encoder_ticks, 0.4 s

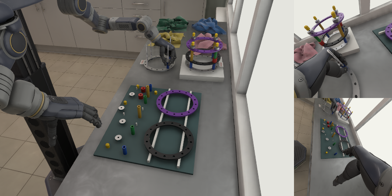R joints 88 65 -55 100 98 -102 -45, 366 -374 217, 0 0 -100, 58 82 0, 96, tips 15 -12 123, 21 106 124, 4 106 125, -13 107 122, -28 104 102. L joints 85 52 -90 100 45 -56 34, 500 327 47, 8 -24 -97, -97 -24 -2, 4, tips 15 -36 124, 23 -53 125, 7 -58 124, -10 -43 56, -22 -42 51. Torso joints 664. Base. Camera 675 -721 641, -22 76 -62, 97 24 -4
3051,2788,1424,3186,3165,882,1534,96,15,-12,123,21,106,124,4,106,125,-13,107,122,-28,104,102,3011,2642,1026,3190,2562,1408,2434,4,15,-36,124,23,-53,125,7,-58,124,-10,-43,56,-22,-42,51,664,0,0,2048

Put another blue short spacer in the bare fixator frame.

3051,2788,1424,3186,3165,882,1534,96,15,-12,123,21,106,124,4,106,125,-13,107,122,-28,104,102,3011,2642,1026,3190,2562,1407,2436,6,15,-34,124,23,-55,125,6,-59,124,-10,-43,56,-21,-41,51,664,0,0,2048
